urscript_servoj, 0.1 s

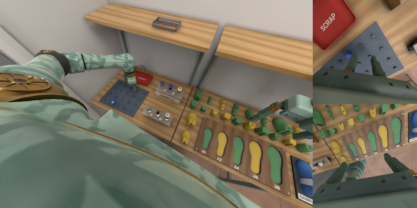R joints 98 55 -93 117 127 -108 96, 405 -242 292, 0 0 -100, 0 -100 0, 110. L joints 48 64 -69 90 94 -82 4, 412 419 66, 0 -1 -100, -71 -71 0, 38. Torso joints 435. Base. Head 32 59. Camera 94 36 631, 43 27 -86, 54 -84 0
servoj([1.7031, 0.9641, -1.6288, 2.0380, 2.2167, -1.8889, 1.6780]) # right
rq_move(0) # right
servoj([0.8300, 1.1248, -1.2031, 1.5758, 1.6477, -1.4326, 0.0749]) # left
rq_move(167) # left
set_torso([0.435])
set_base([0.000, 0.000, 0.0000])
set_head([0.5664, 1.0341])

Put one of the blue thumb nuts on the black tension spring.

servoj([1.7029, 0.9638, -1.6290, 2.0371, 2.2168, -1.8891, 1.6776]) # right
servoj([0.8253, 1.1243, -1.1872, 1.4599, 1.6701, -1.3981, 0.3548]) # left
